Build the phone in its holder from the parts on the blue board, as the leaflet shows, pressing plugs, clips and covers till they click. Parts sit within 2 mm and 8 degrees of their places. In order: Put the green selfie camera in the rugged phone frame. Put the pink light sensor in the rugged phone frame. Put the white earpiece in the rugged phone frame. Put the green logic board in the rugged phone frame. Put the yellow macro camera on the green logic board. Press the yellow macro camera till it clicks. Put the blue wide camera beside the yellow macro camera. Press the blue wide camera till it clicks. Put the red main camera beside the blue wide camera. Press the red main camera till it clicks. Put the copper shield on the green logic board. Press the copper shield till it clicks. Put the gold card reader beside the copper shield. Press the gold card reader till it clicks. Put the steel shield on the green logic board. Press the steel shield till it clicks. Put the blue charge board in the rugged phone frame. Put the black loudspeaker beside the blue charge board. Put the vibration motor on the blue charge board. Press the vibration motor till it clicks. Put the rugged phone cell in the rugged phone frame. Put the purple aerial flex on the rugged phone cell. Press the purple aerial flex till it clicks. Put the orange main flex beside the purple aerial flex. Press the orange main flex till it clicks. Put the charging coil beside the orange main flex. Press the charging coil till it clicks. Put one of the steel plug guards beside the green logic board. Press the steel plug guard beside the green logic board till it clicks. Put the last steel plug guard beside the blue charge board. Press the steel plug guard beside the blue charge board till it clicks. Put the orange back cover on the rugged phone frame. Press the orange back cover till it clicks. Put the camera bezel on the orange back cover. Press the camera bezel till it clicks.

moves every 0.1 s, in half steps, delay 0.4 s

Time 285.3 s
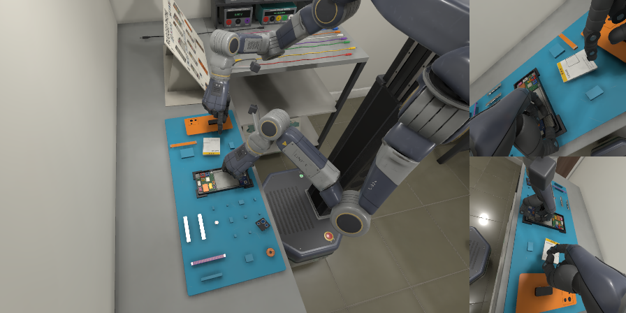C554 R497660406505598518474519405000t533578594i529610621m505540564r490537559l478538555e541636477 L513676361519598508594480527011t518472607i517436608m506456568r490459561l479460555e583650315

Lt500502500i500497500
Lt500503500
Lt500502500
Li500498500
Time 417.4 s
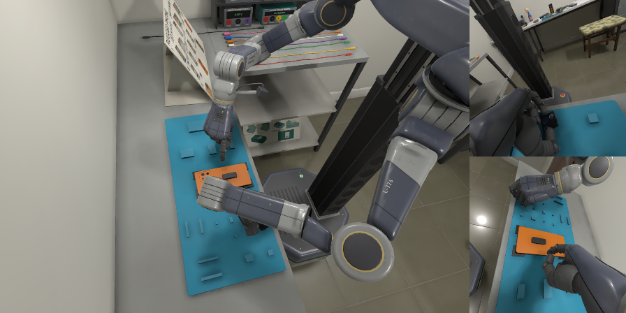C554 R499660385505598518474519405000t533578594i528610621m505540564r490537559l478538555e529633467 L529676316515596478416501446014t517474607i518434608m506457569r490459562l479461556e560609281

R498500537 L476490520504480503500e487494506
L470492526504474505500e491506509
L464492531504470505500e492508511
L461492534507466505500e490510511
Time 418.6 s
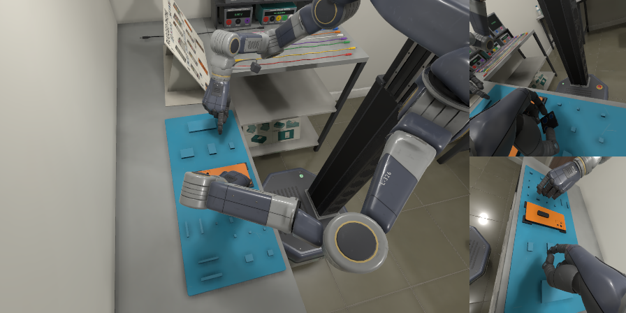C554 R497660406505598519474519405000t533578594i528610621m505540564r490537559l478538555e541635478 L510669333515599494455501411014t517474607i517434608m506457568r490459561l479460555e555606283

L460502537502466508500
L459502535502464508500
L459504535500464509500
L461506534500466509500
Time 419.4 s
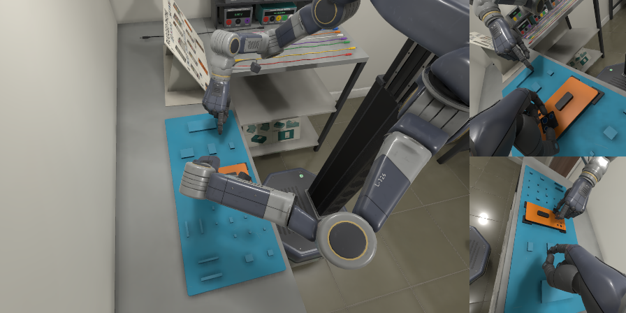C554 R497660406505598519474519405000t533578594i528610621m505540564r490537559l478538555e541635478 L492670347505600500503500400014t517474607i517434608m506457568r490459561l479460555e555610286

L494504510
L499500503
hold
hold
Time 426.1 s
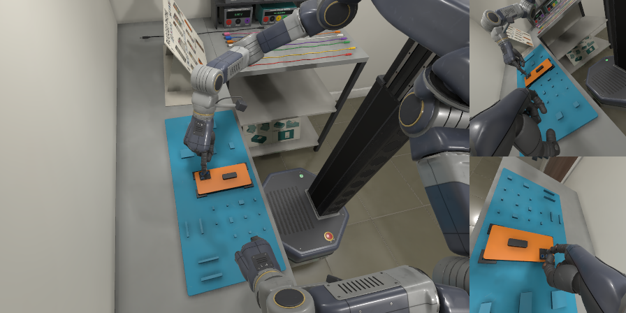C554 R486666369505598518474519405000t533578594i528610621m505540564r490537559l478538555e519628454 L522656283500600500526500403018t517476607i517430608m506457574r490460566l478461559e601603266

R501528502
R502538504
R502546504
R504546503i500501500
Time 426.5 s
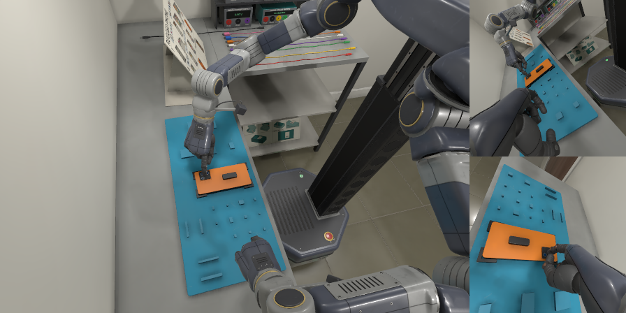C554 R486668369505598517474518405000t533578594i529609621m505540564r490537559l478538555e520629454 L522656283500600500526500403018t517476607i517430608m506457574r490460566l478461559e601603266

R504540503i499501500
R504522503
R503502501i499500501
R503486501i499500501
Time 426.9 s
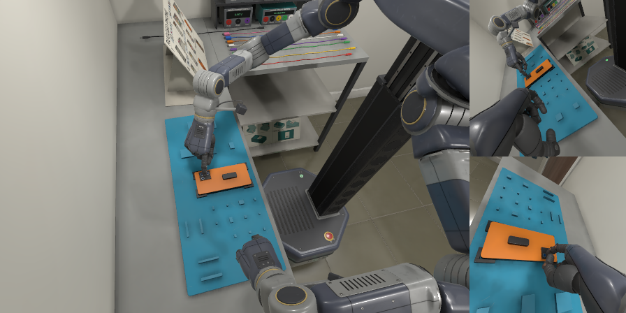C554 R486669369503599511474512404000t533578594i529608621m505540564r490537559l478538555e522631455 L523655284499600499526500403018t517476607i517430608m506457574r490460566l478461559e601603266

R503472501i499502500e471470490
R505460502
R506458504
R502474504i501500500
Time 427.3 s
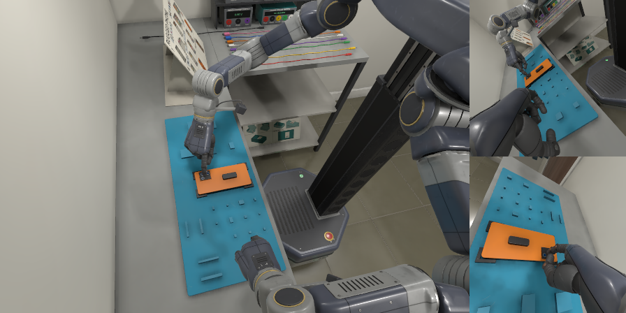C554 R486668369505599514474515405000t533578594i529608622m505540564r490537559l478538555e522632455 L522656283500600500526500403018t517476607i517430608m506457574r490460566l478461559e601604266

R501490502
hold
hold
hold
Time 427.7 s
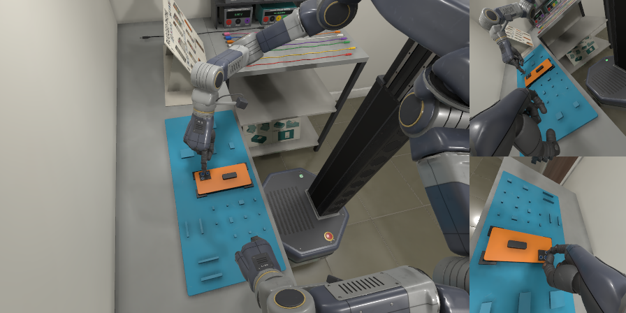C554 R486661369505598518474519405000t533578594i528610622m505540564r490537559l478538555e518627454 L522656283500600500526500403018t517476607i517430608m506457574r490460566l478461559e601603266

hold
hold
R500498504
hold
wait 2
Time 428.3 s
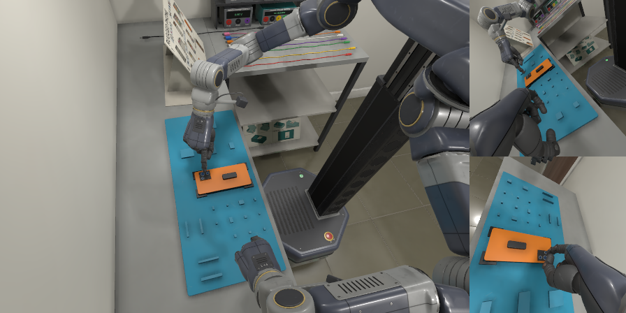C554 R486661369505598519474519405000t533578594i529610622m505540564r490537559l478538555e517626454 L522656283500600500526500403018t517476607i517430608m506457574r490460566l478461559e601603266

R508496521498502501500 Lt499508500i499492499
R516494541496506500500 Lt498514509i498484512
R524490564494510501500 Lt498518516i498478518
R530486581492512502500 Lt498524516i499478515
R534484594491514504500e574534571 Lt501522508i500484505
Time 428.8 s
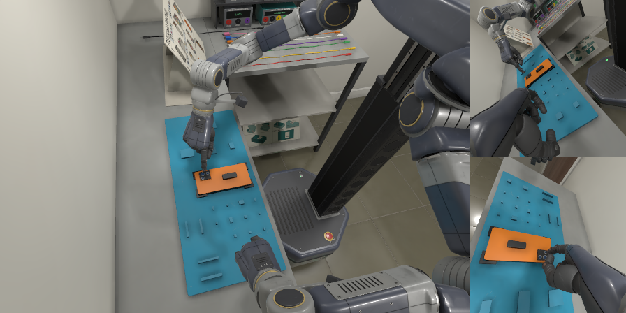C554 R486660370505598518474519405000t533578594i529610622m505540564r490537559l478538555e518627455 L522656283500600500526500403018t517477607i517430608m506457574r490460566l478461559e601603266

R539484603491514504500 Lt500516501i500489499
R541482607490514503500
R540482605490514503500 Lt499503499
R537484595491514504500
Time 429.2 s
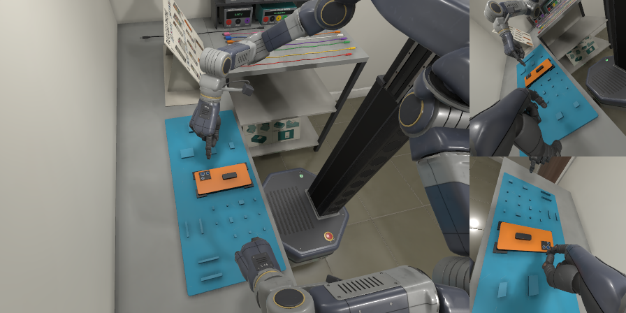C554 R491658384505599512466513407000t533578594i529610622m505540564r490537559l478538555e531634468 L522656283500600500526500403056t515501624i515403625m506457574r490460566l478461559e601603266

R534486584493512503500e596520514
R526490567496510502500e571512508
R519494549498506501500e547508502
R510496526e522504500
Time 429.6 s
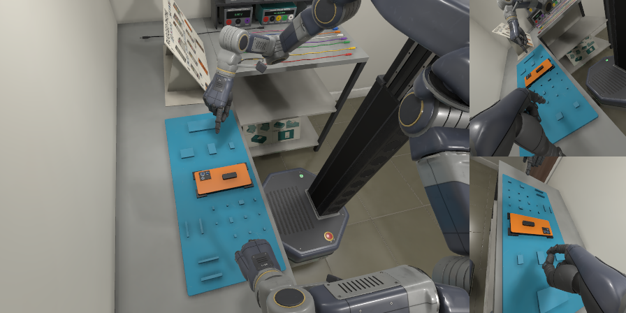C554 R499654406502600504455504411000t533578594i529610622m505540564r490537559l478538555e555642477 L522656283500600500526500403071t515512623i515395624m506457574r490460566l478461559e601604266

R504498509499500498500e505500502
Re497500504
hold
hold
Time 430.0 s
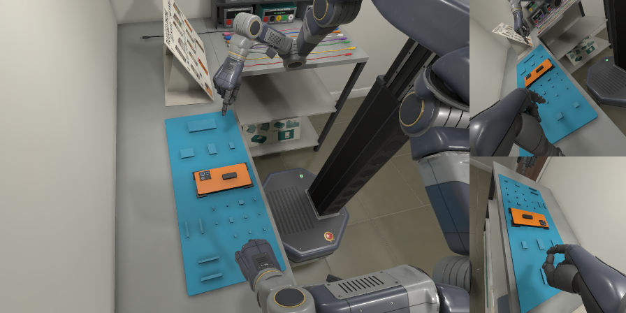C554 R504652419500600500449500414000t533578594i529610622m505540564r490537559l478538555e567644478 L522656283500600500526500403071t515512623i515395624m506457574r490460566l478461559e601603266

hold
hold
hold
hold
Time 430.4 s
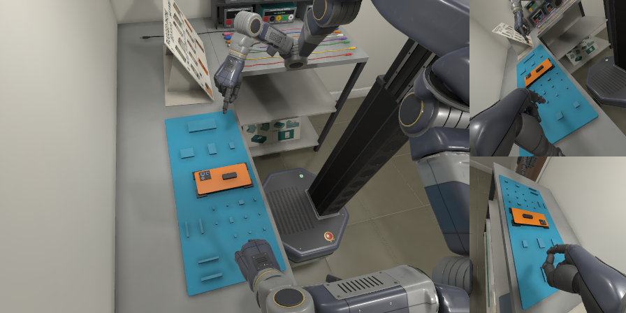C554 R504652419501600500450500414000t533578594i529610622m505540564r490537559l478538555e567644478 L522656283500600500526500403071t515512623i515395624m506457574r490460566l478461559e601604266

hold
hold
hold
hold
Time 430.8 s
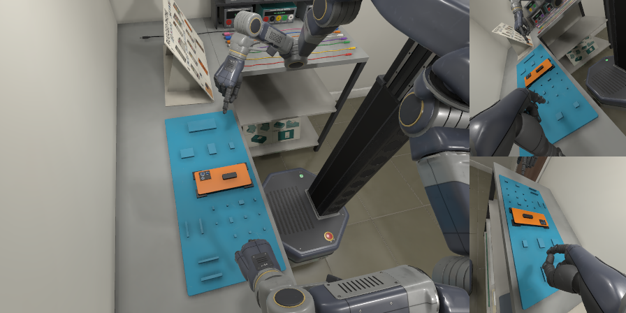C554 R504652419501600500450500414000t533578594i529610622m505540564r490537559l478538555e567644478 L522656283500600500526500403071t515512623i515395624m506457574r490460566l478461559e601604266

hold
hold
hold
hold
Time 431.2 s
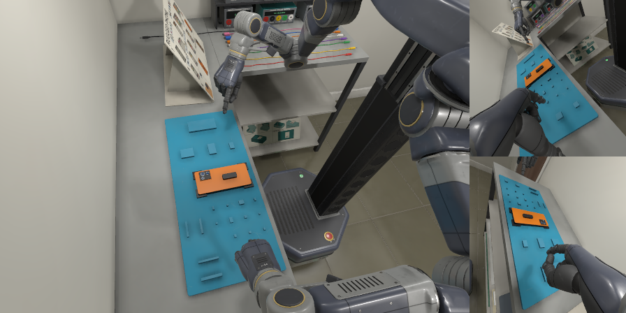C554 R504652419501600500450500414000t533578594i529610622m505540564r490537559l478538555e567644478 L522656283500600500526500403071t515512623i515395624m506457574r490460566l478461559e601604266

done
